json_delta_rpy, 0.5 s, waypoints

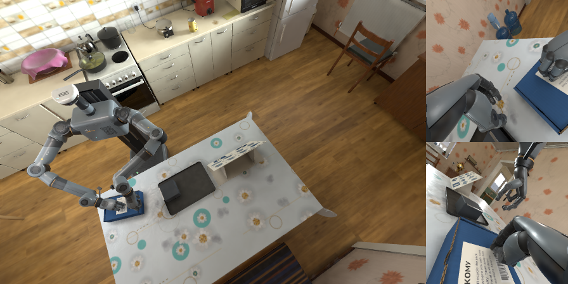R 613 27 102, 18 41 -89, 38 81 45, 0, tips 15 45 120, 24 50 125, 6 51 124, -13 42 60. L 630 175 192, -20 15 -97, -97 11 22, 31, tips 17 -23 124, 26 -70 125, 6 -71 125, -13 -40 67. Base. Camera 936 695 1403, -45 4 -89, 22 97 -7

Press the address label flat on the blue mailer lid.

{"right": {"position": {"x": -14.2, "y": -0.1, "z": -7.3}, "rotation": {"roll": 0.1, "pitch": -0.1, "yaw": 0.1}, "thumb": {"thumb_x": 4.8, "thumb_y": 13.6, "thumb_z": -5.5}, "index": {"index_x": -0.9, "index_y": -7.7, "index_z": -4.0}, "middle": {"middle_x": 0.0, "middle_y": -8.7, "middle_z": -4.6}, "ring": {"ring_x": 0.0, "ring_y": 1.0, "ring_z": -3.7}}, "left": {"position": {"x": -0.4, "y": -0.5, "z": 0.4}, "rotation": {"roll": 0.0, "pitch": -0.1, "yaw": 0.0}, "thumb": {"thumb_x": 0.1, "thumb_y": 0.0, "thumb_z": 0.0}, "index": {"index_x": 0.1, "index_y": -0.7, "index_z": 0.2}, "middle": {"middle_x": 0.0, "middle_y": -0.7, "middle_z": 0.0}, "ring": {"ring_x": 0.0, "ring_y": -0.1, "ring_z": -0.4}}}
